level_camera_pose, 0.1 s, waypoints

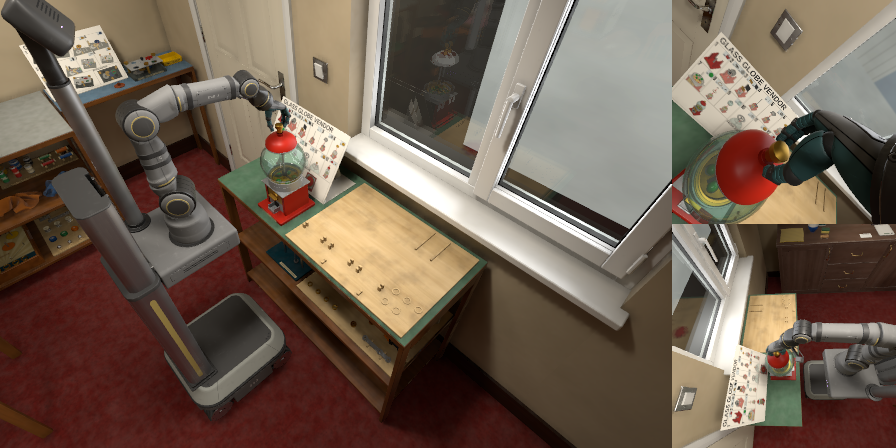R -197 737 1135, -2 100 -2, 73 3 68, 34, tips 13 16 105, 20 63 105, 6 62 106. Base. Camera 1920, 0 74 68, 100 0 0
R451684534498600498573503568034t500500500i500500500m500500500 B500500500

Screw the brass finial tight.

R452684534500600499516501599035
